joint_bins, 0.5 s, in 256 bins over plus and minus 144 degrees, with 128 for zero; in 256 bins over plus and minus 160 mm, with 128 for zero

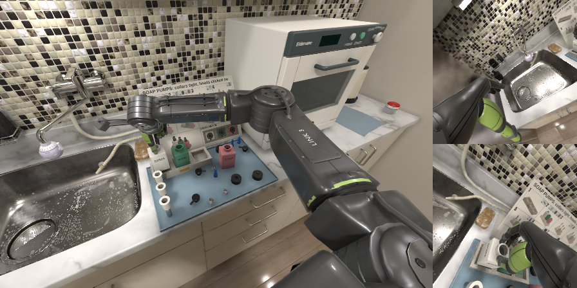R joints 94 20 -94 85 58 -80 80, 593 -58 998, -1 0 -100, 98 -20 -1, 24, tips 15 27 124, 24 65 126, 6 66 125, -10 43 56, -22 42 51. L joints 10 107 32 102 106 -91 20, 363 422 1268, 0 0 -100, -100 0 0, 96, tips 15 12 123, 21 -106 124, 4 -106 125, -13 -107 122, -28 -104 102. Torso joints 425. Base. Head -28 41. Camera 97 -37 1403, 66 -36 -66, -47 -88 0

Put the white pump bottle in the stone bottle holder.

127 128 128 129 126 128 130 24 128 128 128 128 128 128 128 128 128 128 128 128 128 128 128 128 128 128 128 128 128 128 255 128 128 128 128 128 128 128 128 128 128 128 128 128 128 128 128 128 128 128 128 128
